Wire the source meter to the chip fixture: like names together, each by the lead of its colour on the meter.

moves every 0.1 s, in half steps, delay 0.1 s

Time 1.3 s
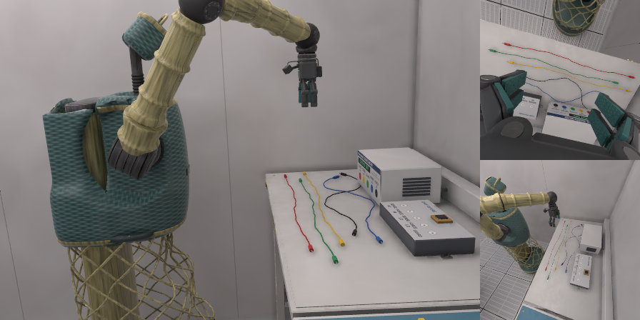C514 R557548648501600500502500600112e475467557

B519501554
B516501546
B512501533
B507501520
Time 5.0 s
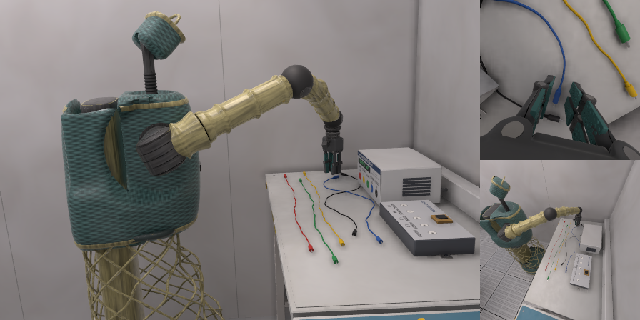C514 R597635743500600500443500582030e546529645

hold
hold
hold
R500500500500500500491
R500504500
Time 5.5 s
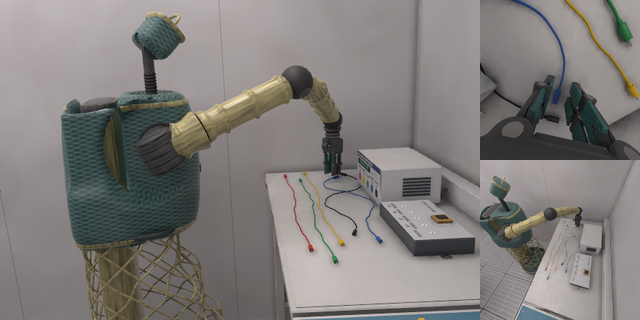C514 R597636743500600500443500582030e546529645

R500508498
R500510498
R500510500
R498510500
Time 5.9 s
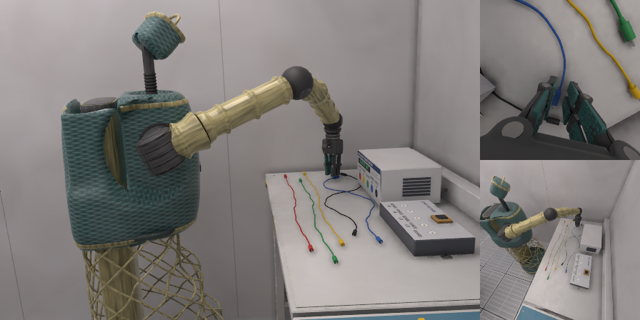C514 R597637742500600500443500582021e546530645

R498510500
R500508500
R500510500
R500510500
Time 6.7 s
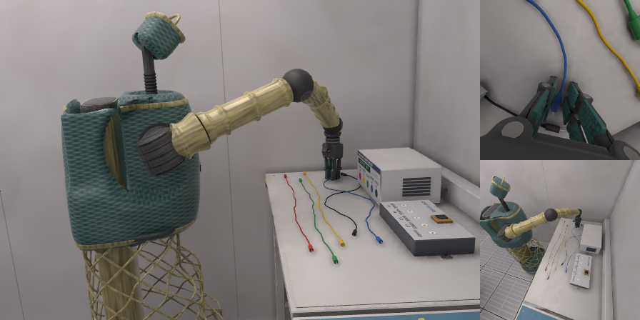C514 R597642742500600500443500582021e547532646

R500500500
hold
hold
hold
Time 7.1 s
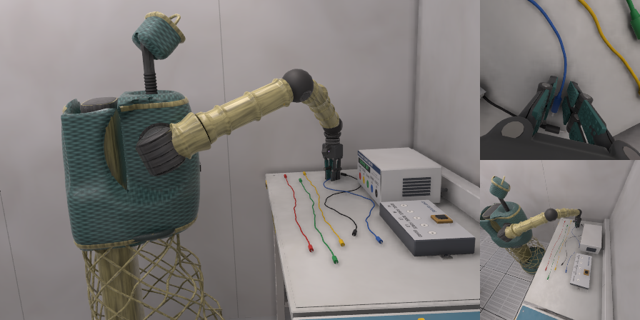C514 R597642743500600500443500582021e546532647

hold
hold
R498500500500500500479
hold
hold
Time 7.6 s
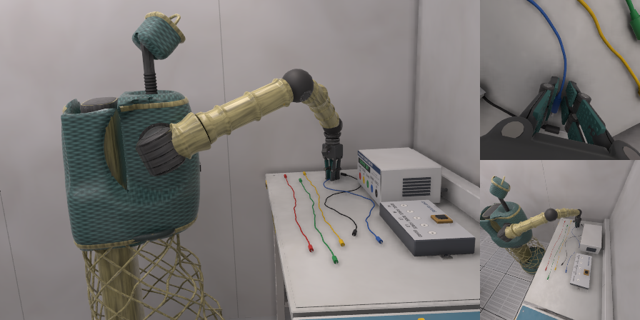C514 R597642742500600500443500582012e546532646

hold
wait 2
R495486497
R489470491500502500500
R482448484500504500500
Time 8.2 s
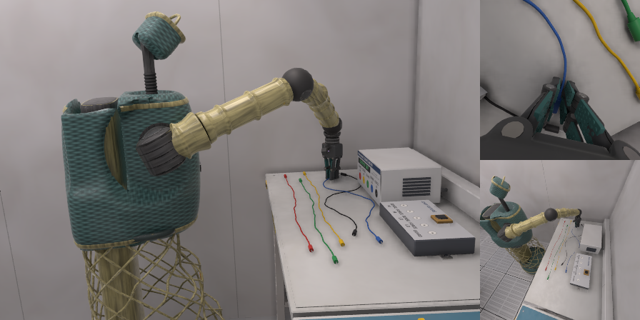C514 R596640742500600500443500582011e546531646

R477436477500506500500
R477434463500512500500e488438457
R477438447498516502500e488438445
R482454426498518502500e489440437
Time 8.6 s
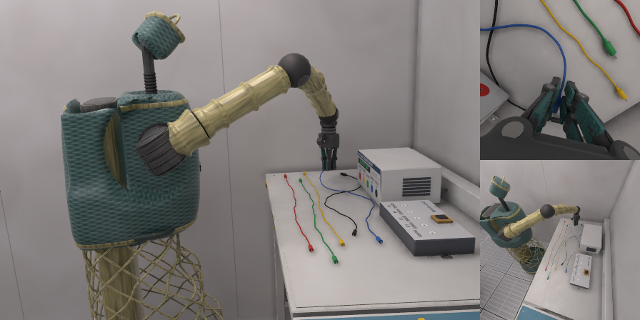C514 R591627736501600501449500586011e543519639

R488470409498522502500e490446429
R491484390498524502500e491450418
R495492377498526502500e490454413
R497496371498528502500e488456409
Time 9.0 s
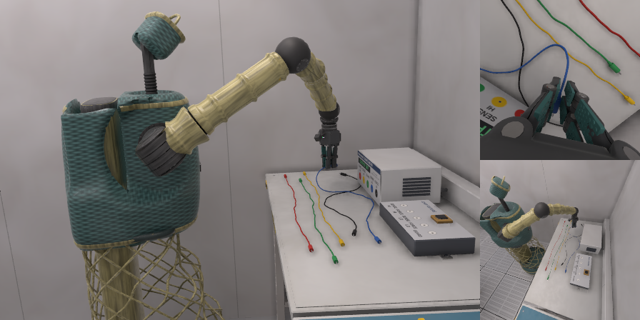C514 R589621714500600500464500593011e541506624

R495496372498528502500e484460411
R495496376498526502500e480462414
R496496379498526502500e479468420
R504500393498524500500e482476430
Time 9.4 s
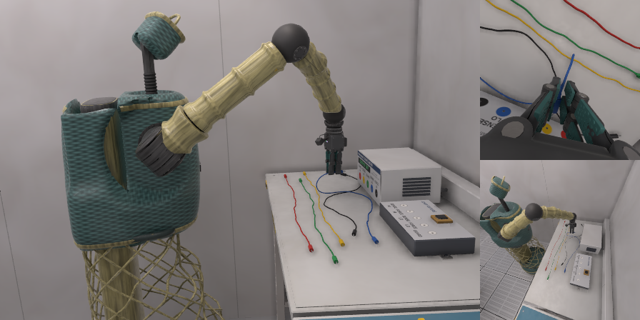C514 R587620687499600500484500599011e537496604

R512508410498520500500e488488443
R527520430498516500500e499502464
R538528450500512498500e509516479
R549534471500508498500e521528493
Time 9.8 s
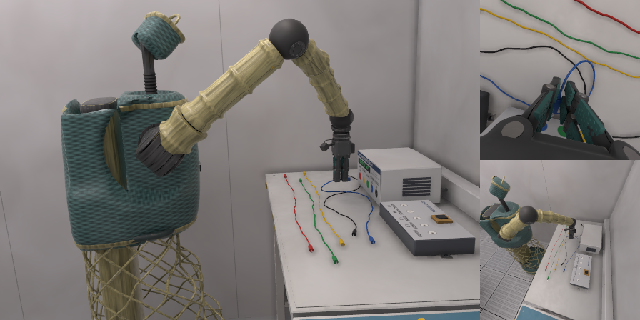C514 R591623669499600500498500600011e535494591

R550538485e527536504
R540530497e523530509
R526520500
R512506502
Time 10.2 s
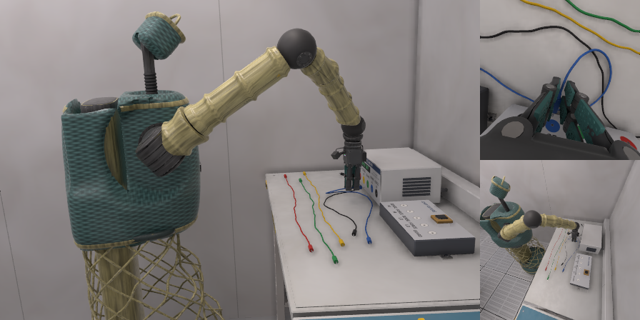C514 R601630665499600500501500600011e540501590

R502502502
hold
hold
hold
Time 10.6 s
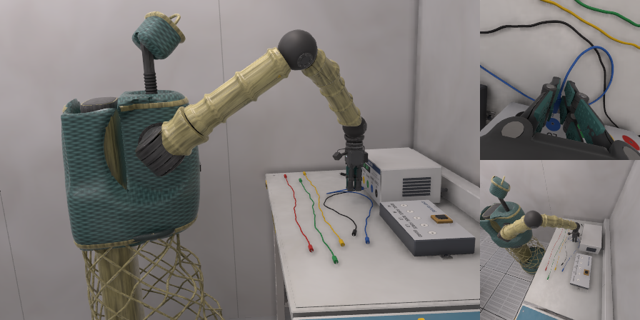C514 R602631666500600500501500600011e540502591

hold
hold
hold
hold
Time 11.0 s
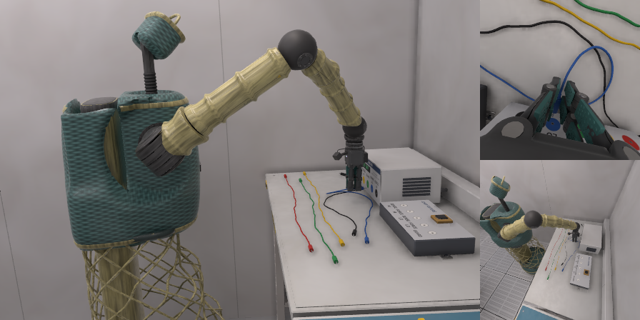C514 R602631666500600500501500600011e540502591

hold
hold
hold
R500500500
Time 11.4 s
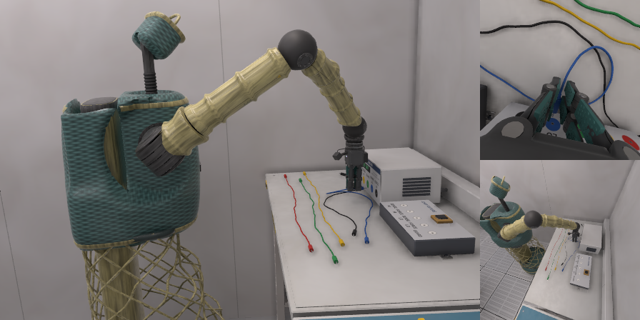C514 R602631666500600500501500600011e541502591

R504502501
R508502503
R509502505
R509502505
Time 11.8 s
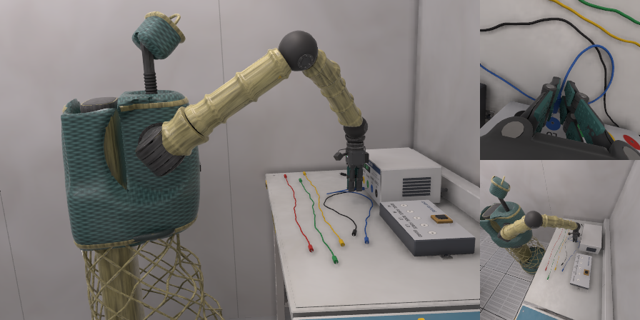C514 R603631666500600500501500600011e541502591

R509502505
R511502505
R510502503
R508502503
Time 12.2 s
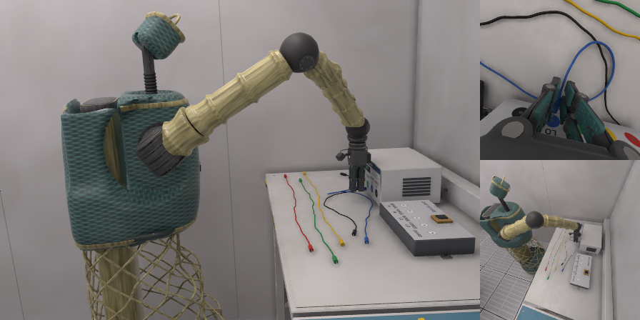C514 R605632667500600500501500600011e542504592

R508500501
R510500501
R510500501
R508500501
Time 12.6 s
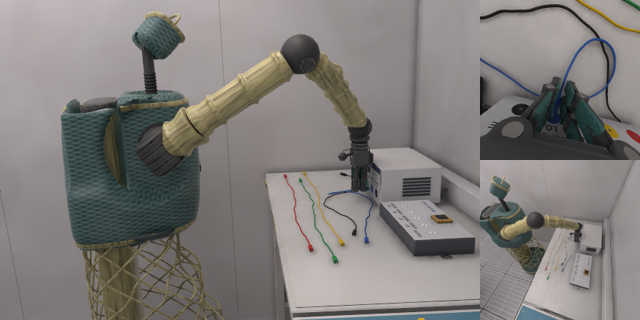C514 R607632667500600500501500600011e543505593

R510498501
R512498500
R514500500
R514500500
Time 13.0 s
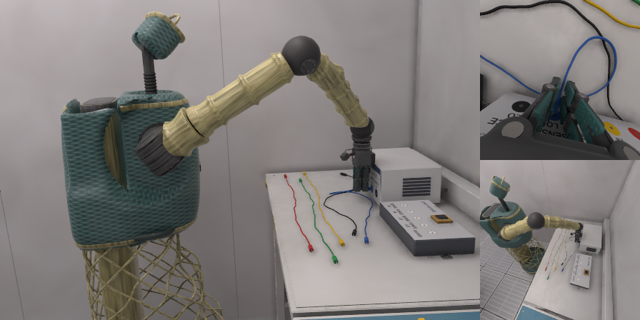C514 R609632667499600500501500600011e543506593

R514500500
R518500500
R518500500e504508497
R518500500e503508495
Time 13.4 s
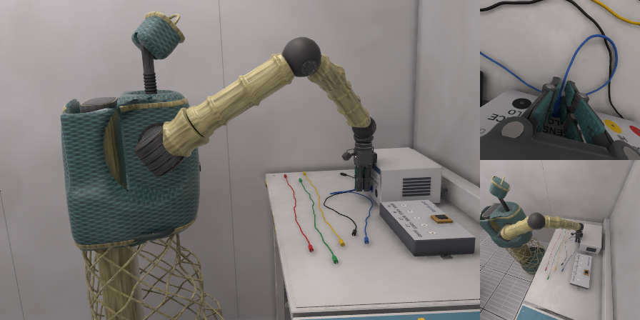C514 R610632667499600500501500600012e544507594

hold
R502502500500500498500
R500500500
hold
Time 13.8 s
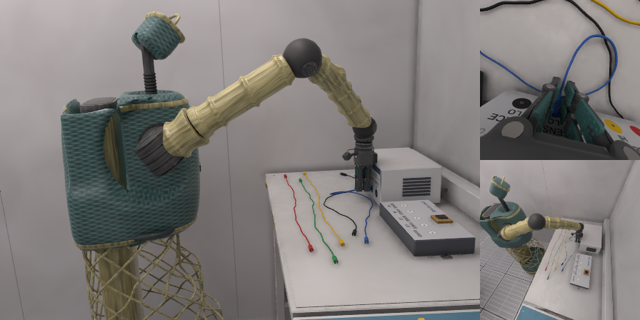C514 R611632667499600500500500600011e544508593

hold
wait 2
R502498500502500498518
hold
R500498500500500498500
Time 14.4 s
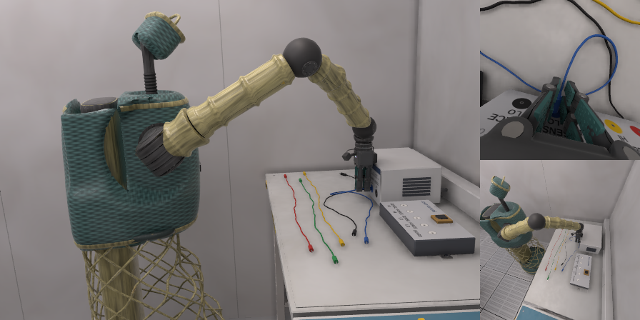C514 R611632667499600500500500600014e544507593

hold
hold
hold
R494486501
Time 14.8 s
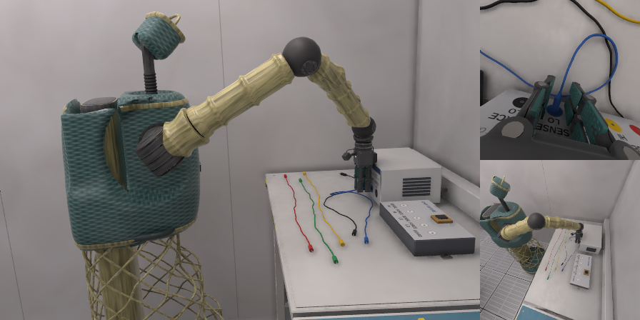C514 R611632667500600500500500600030e544507593

R486468502
R476446501500496500500
R468434502500492500500
R467432511498480502500e475466481
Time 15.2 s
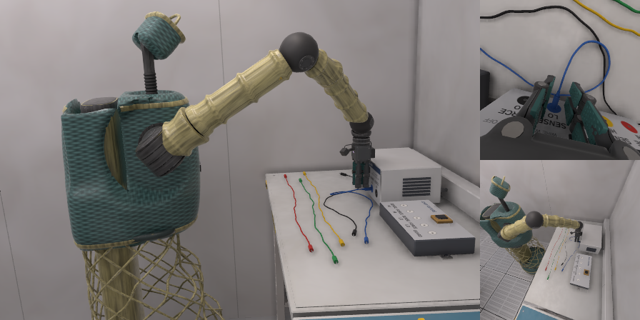C514 R608626667500600500499500600030e541502592

R466440521498468502500e484480486
R467448541498456502500e492488499
R466456561498448502500e500498516
R467468581499442504500e509508533
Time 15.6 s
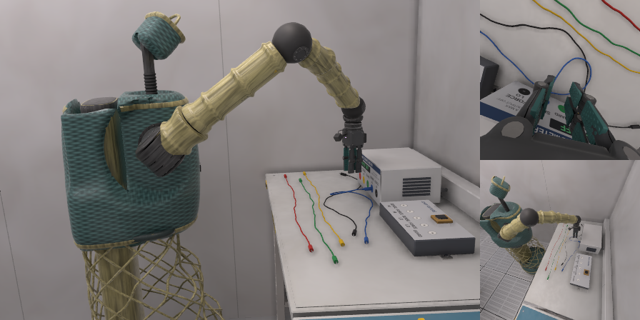C514 R601612672499600499476501597030e536496589

R468482593499438504500e516518546
R473488599498436502500e519526554
R479492600500436502500
R489498600500438502500
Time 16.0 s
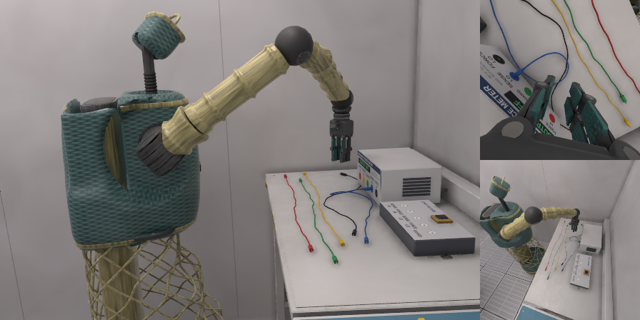C514 R594607691498600497435501576030e539499599

R502504603502438500500
R518510603502436500500e528558571
R530514601502438500500e530568573
R540520598504438499500
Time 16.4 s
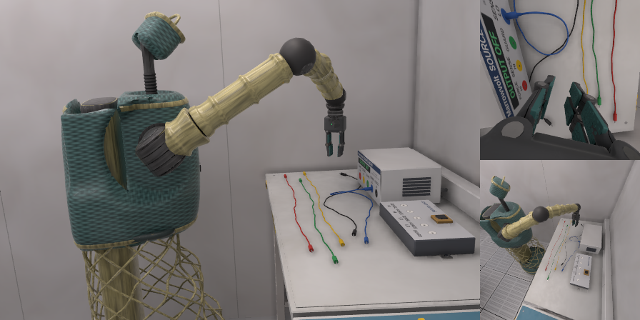C514 R594607714499600496407501538030e544509614

R542520597506438497500
R541522595506440497500
R542524589504440497500
R541536581504442497500e506584576
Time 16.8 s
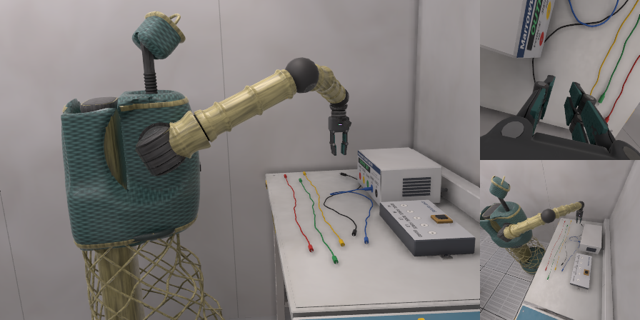C514 R603611735500600498400500492030e548524632

R537550566504448497500
R532560544502454500500
R526562527502462500500
R522566513502476500500
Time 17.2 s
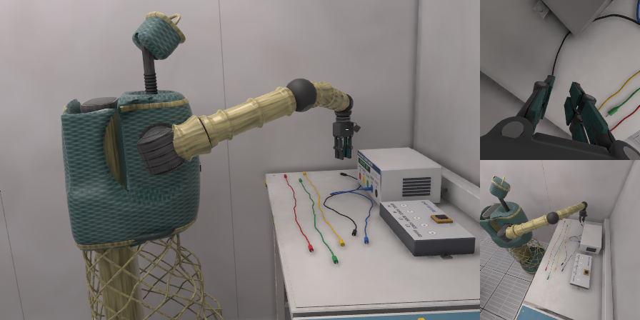C514 R611621749500600500412500453030e549542648

R519568504500488500500
R512554500
R508536499
R506514499
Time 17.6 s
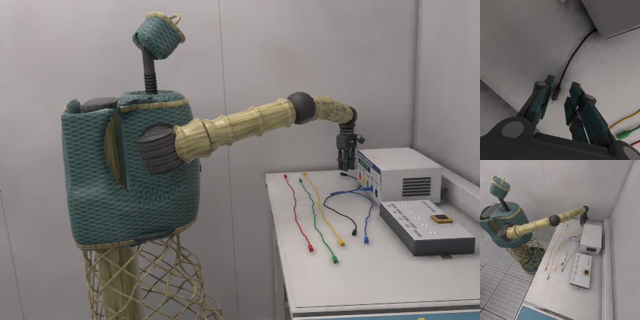C514 R615635751499600500418499443030e549553653

hold
R500500500
hold
hold
hold
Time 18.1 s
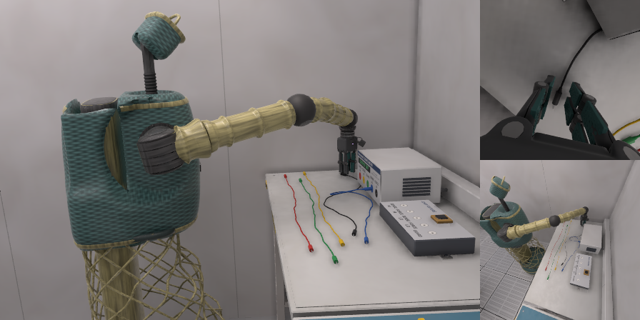C514 R615637751500600500418500443030e549554654

R500502498500502500491
R500506498500504500500
R499510496500504500500
R499510496500504500500e503506492
R500510498500504500500e503510494
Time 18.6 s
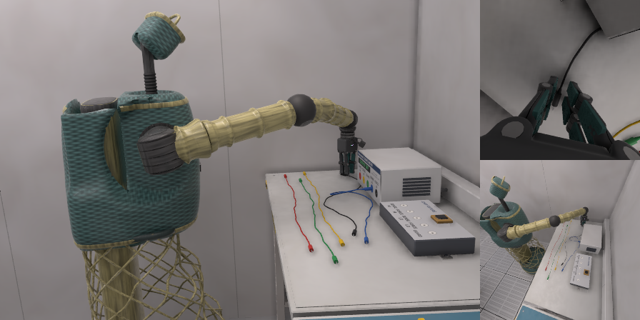C514 R615639750500600500417500445021e550555653

R500510498
R500508500
R500508500
R498508500
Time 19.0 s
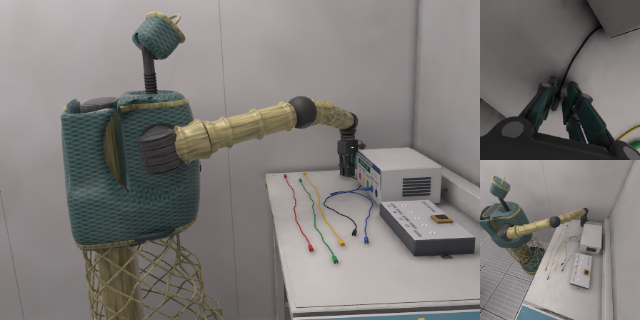C514 R615641750500600500416500446021e550556653

R500508500
R500508500
R500508500
R500500500
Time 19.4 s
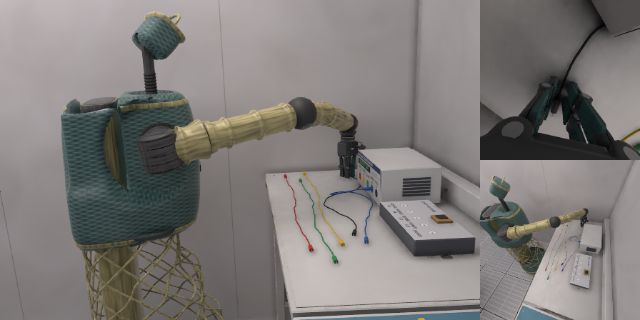C514 R615642750500600500416500446021e550557653

hold
hold
hold
hold
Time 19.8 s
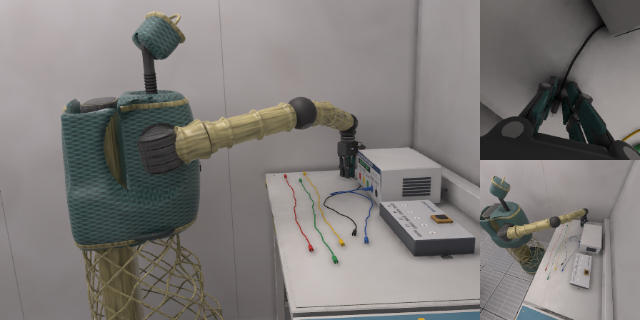C514 R615642750500600500416500446021e550557653

hold
R498500500500500500479
hold
hold
hold
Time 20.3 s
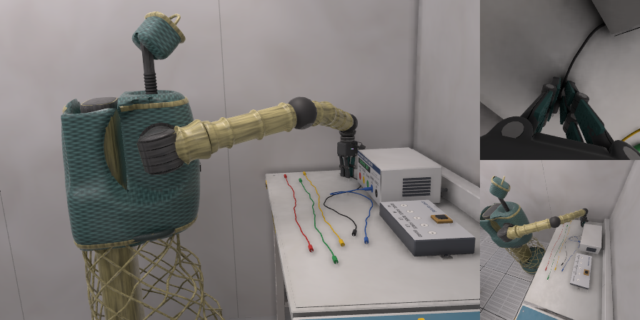C514 R615642750500600500416500446011e550557653

hold
hold
R487488496
R473476492500502500500
R458460488500508500500
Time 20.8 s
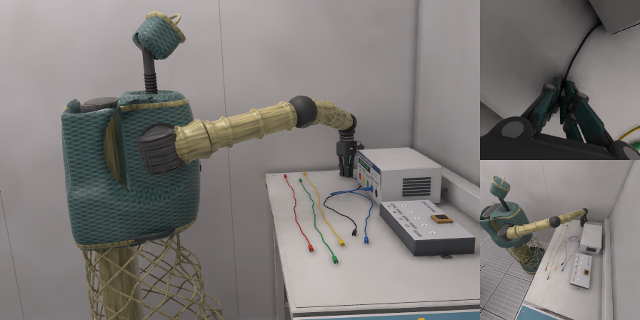C514 R614641749500600500416500446011e550556652

R445452483500518500500
R439444480498530502500e498428458
R436442476499540504500e497432460
R439446464497548505500e492426455
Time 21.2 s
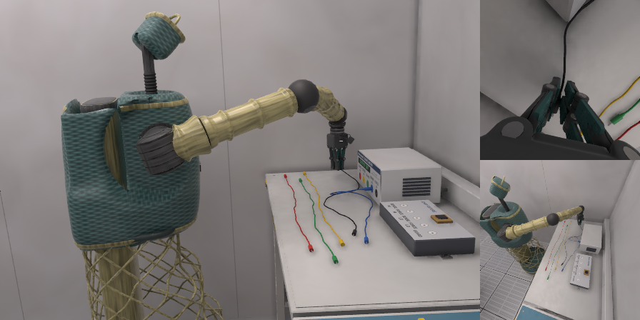C514 R602630746500600500408500461011e551541643

R443450449496552503500e491422447
R456462429496552503500e491428435
R472476411496554503500e492436426
R486488397496558503500e493444420
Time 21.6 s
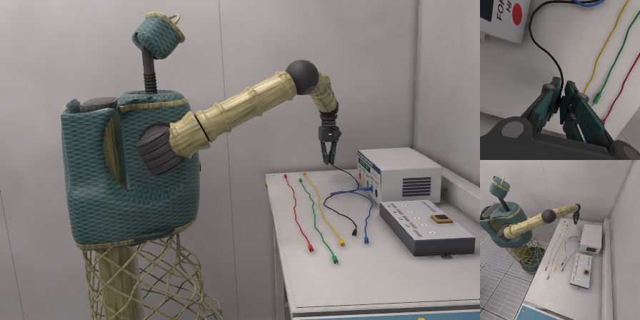C514 R591621733499600498400499499011e549524631

R495496390496562503500e491448418
R499500387498564500500e487452419
R498502385498566500500e483452422
R500500385498566500500e480452424
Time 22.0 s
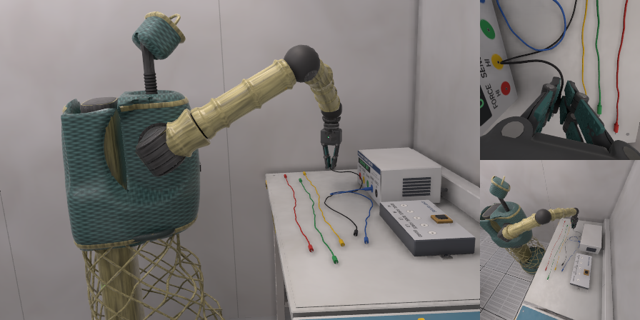C514 R589620709498600498410499544011e546512613

R501500387496564501500e476454429
R499500387496564501500e472456431
R499500389498564498500e469456434
R499500389498562498500e467458436
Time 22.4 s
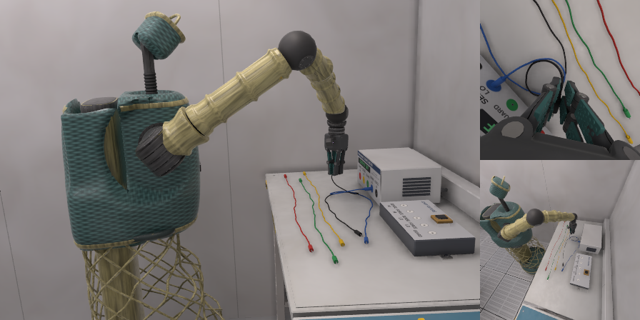C514 R589621681498600499447500585011e539500593

R498502393498560500500e466462442
R503504405500556498500e471470451
R511508420500548498500
R524518436500538498500
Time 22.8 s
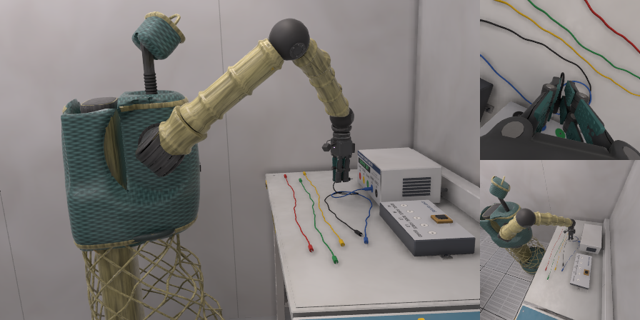C514 R589621662499600500482500598011e534494584

R538530450500528498500
R550538469500516498500
R552540483e529538504
R544532494e525534505
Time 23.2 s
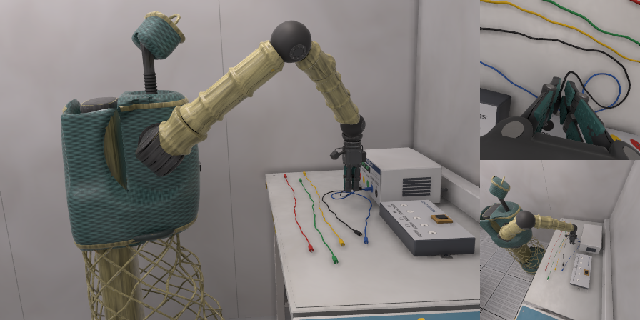C514 R598628653499600500500500600011e535496581

R528520500e517522506
R512508500e509510505
Re502502502
hold
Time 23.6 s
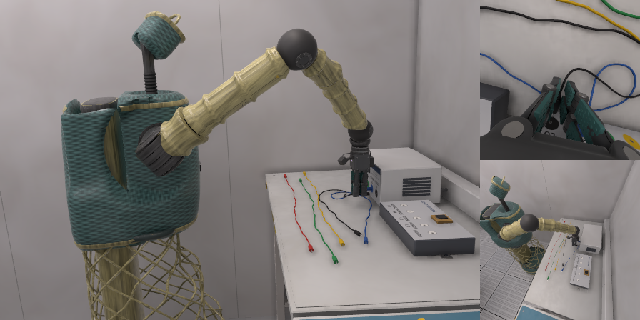C514 R604632652500600500500500600011e539501581

hold
hold
hold
hold
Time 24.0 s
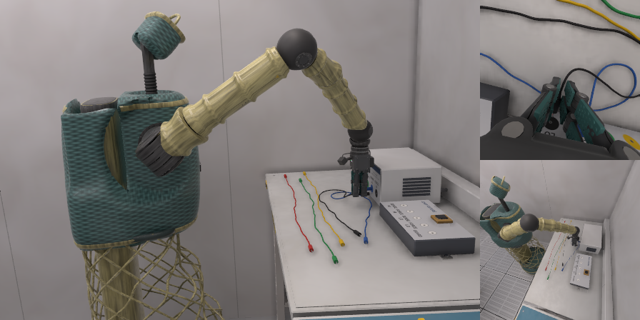C514 R603632652500600500500500600011e539501581

hold
R502500502
R506500501
R510500501
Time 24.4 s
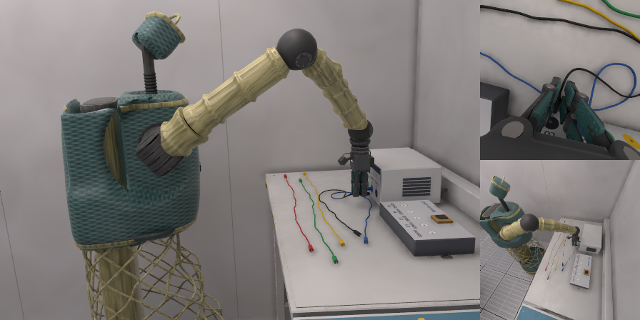C514 R604632652500600500500500600011e539501582

R510500501
R510500501
R510500501
R510500501
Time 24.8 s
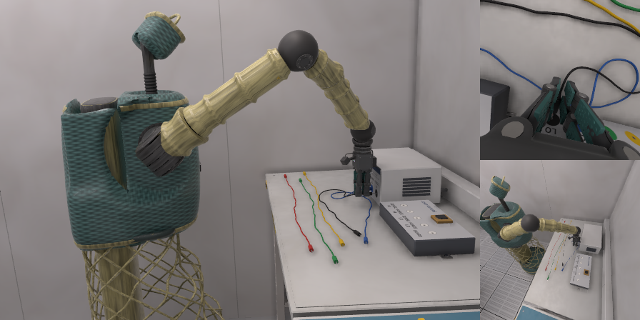C514 R606632652500600500500500600011e540502582

R510500501
R510500501
R512500502
R512500502
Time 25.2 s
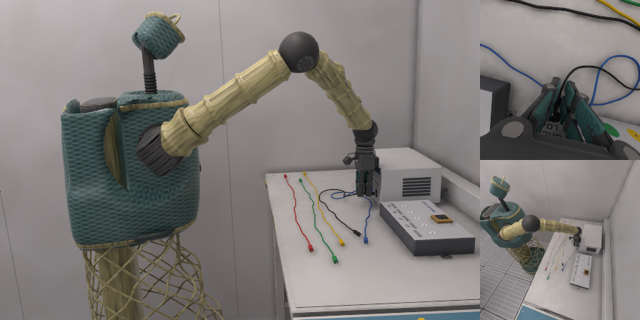C514 R608632652500600500500500600011e541503582

R512500502
R514500502
R516500502
R518500502
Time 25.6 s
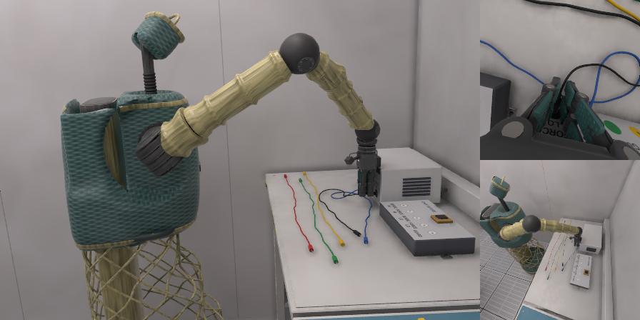C514 R610632652499600500501500600011e541505583

R518500502
R520500501
R500500502500500498500
hold
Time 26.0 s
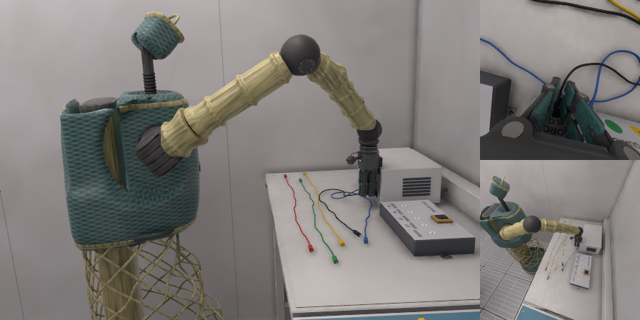C514 R611632652498600500500500600012e542506583

R498500502
R500500502
hold
hold
R500498502502500498518
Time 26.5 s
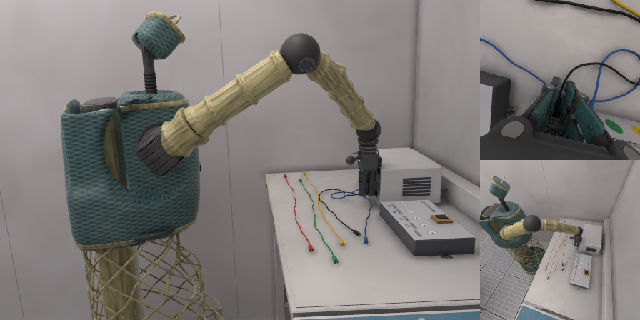C514 R611632652499600500501500600011e542504584

hold
hold
hold
hold
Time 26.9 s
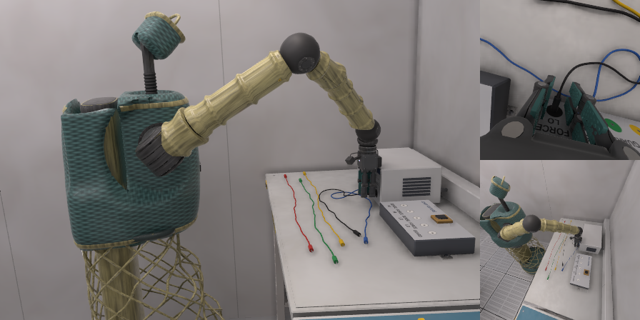C514 R611632652500600500501500600029e541504583

hold
R492486501
R486468500
R476448501500498500500
R468436504498494500500e469462482
